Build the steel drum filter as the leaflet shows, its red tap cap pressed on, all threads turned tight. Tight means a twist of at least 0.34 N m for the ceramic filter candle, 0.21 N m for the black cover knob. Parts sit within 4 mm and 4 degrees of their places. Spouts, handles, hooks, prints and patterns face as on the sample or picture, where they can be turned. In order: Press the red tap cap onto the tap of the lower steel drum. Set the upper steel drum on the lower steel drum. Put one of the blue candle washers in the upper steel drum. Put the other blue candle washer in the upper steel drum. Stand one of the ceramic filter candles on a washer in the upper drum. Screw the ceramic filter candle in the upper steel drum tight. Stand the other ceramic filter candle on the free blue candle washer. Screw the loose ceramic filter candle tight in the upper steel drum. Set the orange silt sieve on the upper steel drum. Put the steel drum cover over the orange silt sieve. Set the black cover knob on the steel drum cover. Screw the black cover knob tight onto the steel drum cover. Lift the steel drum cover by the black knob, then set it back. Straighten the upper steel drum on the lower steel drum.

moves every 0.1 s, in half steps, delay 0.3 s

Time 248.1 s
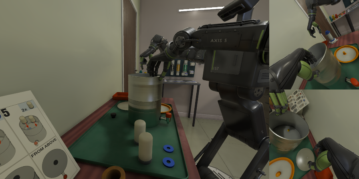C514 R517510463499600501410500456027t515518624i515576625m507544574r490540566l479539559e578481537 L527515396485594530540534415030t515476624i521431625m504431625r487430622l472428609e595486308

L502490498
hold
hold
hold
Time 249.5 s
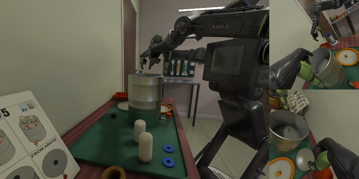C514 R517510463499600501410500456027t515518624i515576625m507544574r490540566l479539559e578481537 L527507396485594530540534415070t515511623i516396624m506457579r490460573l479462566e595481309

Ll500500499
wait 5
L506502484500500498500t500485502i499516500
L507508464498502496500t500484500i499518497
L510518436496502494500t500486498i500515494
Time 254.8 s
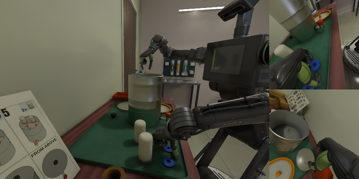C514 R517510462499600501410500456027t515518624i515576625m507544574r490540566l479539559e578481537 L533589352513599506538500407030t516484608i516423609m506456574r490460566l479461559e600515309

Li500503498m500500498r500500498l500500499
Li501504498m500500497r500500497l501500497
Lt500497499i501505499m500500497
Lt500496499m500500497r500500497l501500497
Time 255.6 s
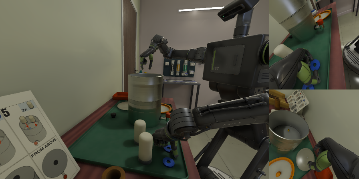C514 R517510463499600501410500456027t515518624i515576625m507544574r490540566l479539559e578481537 L533589352514599506538500407021t516479607i517429608m506456570r490460562l479461556e600515310

Lm500500497r500499498l500499498
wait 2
L504488500m500499499r499499499l500499499
L504476500
L502462498
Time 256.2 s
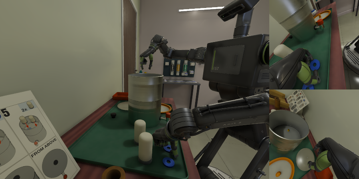C514 R517510463499600501410500456027t515518624i515576625m507544574r490540566l479539559e578481537 L533589352514599506538500407021t516479607i517429608m506456565r491459559l479460553e600515310

L502448500e500470486
L500426508500496500500e500456482
L498408516500492500500
L497398520500488500500
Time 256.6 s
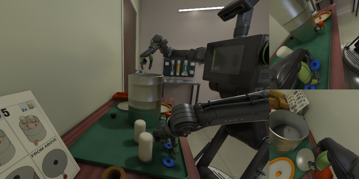C514 R517510463499600501410500456027t515518624i515576625m507544574r490540566l479539559e578481537 L534585352513599506538500407022t516479607i517429608m506455564r490459558l478459552e601513308

L499394524500488498500
L497394526500488498500e494444494
L497396524498486498500
L497394524500486500500
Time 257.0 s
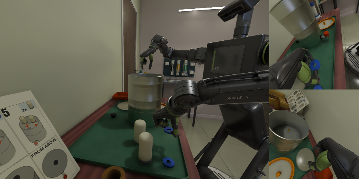C514 R517510462499600501410500456027t515518624i515576625m507544574r490540566l479539559e578481537 L533567355513599506543500410022t516479607i517429608m506455564r490459558l478459552e602503304

L497396526500488500500
L495396530500486498500e488444510
L495400538500486498500e486444514
L493406548500486500500e483446520
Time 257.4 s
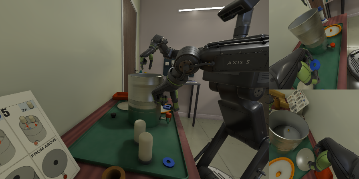C514 R517510463499600501410500456027t515518624i515576625m507544574r490540566l479539559e578481537 L532544361513599507552499414022t516479607i517429608m506455564r490459558l478459552e602491302

L489414558500486500500
L486426572498484500500
L484438584498482500500
L482458592500484500500e459458559
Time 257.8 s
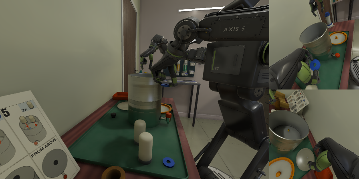C514 R517510462499600501410500456027t515518624i515576625m507544574r490540566l479539559e578481537 L530523369513599508560498420022t516479607i517429608m506455564r490459558l478459552e599479305

L480474599500484500500e458464567
L481488601500486500500e458474571
L481498603500486500500e460476577
L481502601500486500500
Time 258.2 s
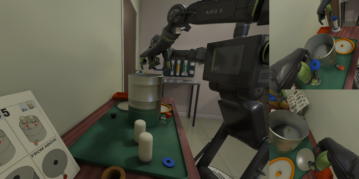C514 R517510463499600501410500456027t515518624i515576625m507544574r490540566l479539559e578481537 L526510387513599508569497428022t516479607i517429608m506455564r490459558l478459552e591469315

L482504598500488502500
L484522586500490502500
L488542568500490500500
L495564536500494500500
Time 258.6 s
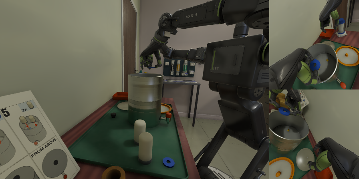C514 R517510463499600501410500456027t515518624i515576625m507544574r490540566l479539559e578481537 L520509409513599509577496436022t516479607i517429608m506455564r490459558l478459552e583464332

L500574510e490526510
L504564496e494524500
L504540496
L504518498
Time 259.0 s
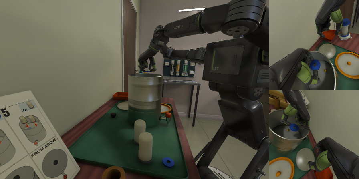C514 R517510463499600501410500456027t515518624i515576625m507544574r490540566l479539559e578481537 L517518424512599509581495441022t516479607i517429608m506455564r490459558l478459552e577467345

L502504500
hold
hold
L504510498
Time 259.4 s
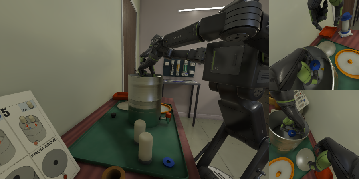C514 R517510462499600501410500456027t515518624i515576625m507544574r490540566l479539559e578481537 L517528424512599509581496441022t516479607i517429608m506455564r490459558l478459552e576470344

L504524498
L504540500
L504552500
L504558500
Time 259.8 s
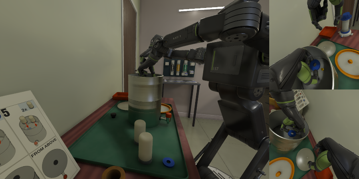C514 R517510463499600501410500456027t515518624i515576625m507544574r490540566l479539559e578481537 L517529424512599509581496441022t516479607i517429608m506455564r490459558l478459552e576471344

L504554500e494524508
L502542500
L502530500
L504524498
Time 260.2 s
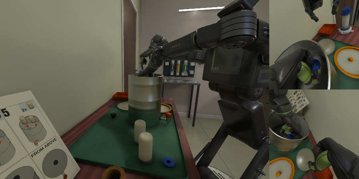C514 R517510463499600501410500456027t515518624i515576625m507544574r490540566l479539559e578481537 L517540424512599509581496441022t516479607i517429608m506455564r490459558l478459552e575477345

L504522498
L502518498
L502514498
L504508498
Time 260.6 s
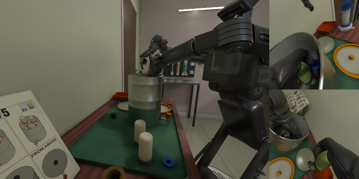C514 R517510463499600501410500456027t515518624i515576625m507544574r490540566l479539559e578481537 L517548425512599509581496441022t516479607i517429608m506455564r490459558l478459552e574480346

hold
hold
hold
Lt500498499i500503499
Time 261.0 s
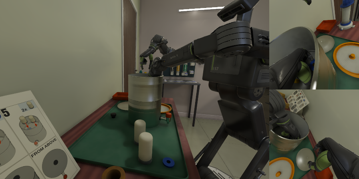C514 R517510463499600501410500456027t515518624i515576625m507544574r490540566l479539559e578481537 L517552424512599509581496441022t516479607i517429608m506455564r490459558l478459552e574482346

Lt500499500i500501500
Lt500502500i500498500
Lt499505500i500495500
Lt499507501i499493500m500501502r500500502l500500502
Lt499504500m500501505r500500503
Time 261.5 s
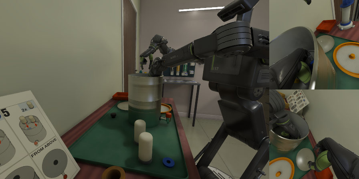C514 R517510463499600501410500456027t515518624i515576625m507544574r490540566l479539559e578481537 L517552424512599509581496441022t516479607i517429608m506455564r490459558l478459552e574482346

Lt500501500m500501507r500500504l500502505
Li500500499m500500506r500500504l500501503
Lm500500505l500500503
Lr500500502l501500502
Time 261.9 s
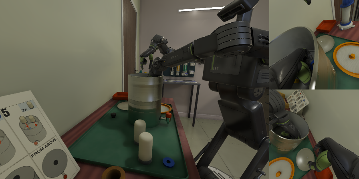C514 R517510463499600501410500456027t515518624i515576625m507544574r490540566l479539559e578481537 L517552424512599509581496441031t515485607i516422608m506456568r490459560l478459554e574482346

Lr500500502
L502496500m500500501
Ll500500501
Lr500501501l500500501
hold
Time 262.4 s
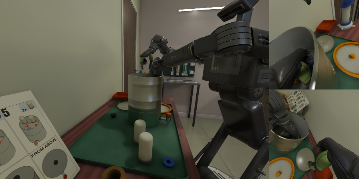C514 R517510463499600501410500456027t515518624i515576625m507544574r490540566l479539559e578481537 L517552424512599509581496441030t516484607i516422607m506457574r490459564l479461558e574482346

hold
L504490498
L504476498
L502450498
L502424498e506460498
L504404498e508450498
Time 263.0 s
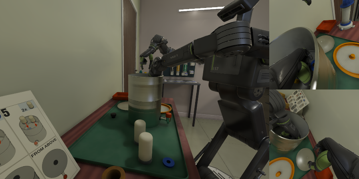C514 R517510463499600501410500456027t515518624i515576625m507544574r490540566l479539559e578481537 L517551425512599509581496441030t516484607i516422607m506457574r490460566l478461559e574482346

L504396498e510450500
L504394498
L504392498
L508406482500496500500t499502502i499497503
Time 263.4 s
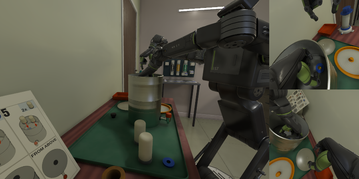C514 R517510463499600501410500456027t515518624i515576625m507544574r490540566l479539559e578481537 L517537424512599509581496441030t516484607i516422607m506457574r490460566l478461559e575474345

L517430454498490500500
L526460425494484500500t500502502e533458449
L530486407494480500500e540462437
L532500401494478500500
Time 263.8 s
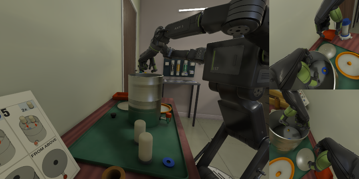C514 R517510463499600501410500456027t515518624i515576625m507544574r490540566l479539559e578481537 L518515423511599509581496442031t515485608i516422608m506457574r490460566l478461559e578464344

L533504399492476500500
L533502399492476500500
L533502399492476500500e553486441
L533502399492476500500e555486445
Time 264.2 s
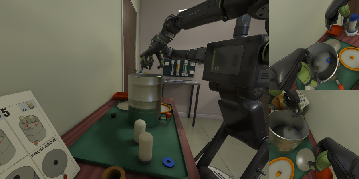C514 R517510462499600501410500456027t515518624i515576625m507544574r490540566l479539559e578481537 L523510405510599507589494454034t515487610i515419610m506457574r490460566l478461559e587457330

L533504399492478500500e555492447
L532504401492478500500e553498451
L531504399492476500500e555502453
L532508401492476500500e553506457
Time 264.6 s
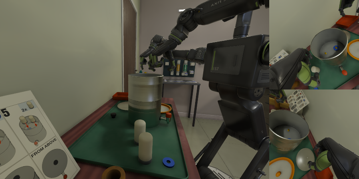C514 R517510463499600501410500456027t515518624i515576625m507544574r490540566l479539559e578481537 L530511383508600503596493472034t515487610i515419610m506457574r490460566l478461559e599453316

L530518401492474500500e551510461
L524534405490472500500e539514469
L518548414490470500500e527518475
L510564426490468500500
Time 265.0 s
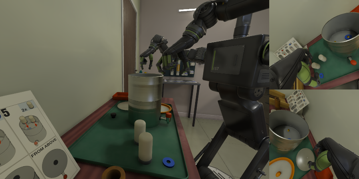C514 R517510463499600501410500456027t515518624i515576625m507544574r490540566l479539559e578481537 L537513361508600499599492490034t515487610i515419610m506457574r490460566l478461559e611454305

L500580438490468500500
L493590456490470500500
L487596472490472500500e452528515
L484598486492474502500
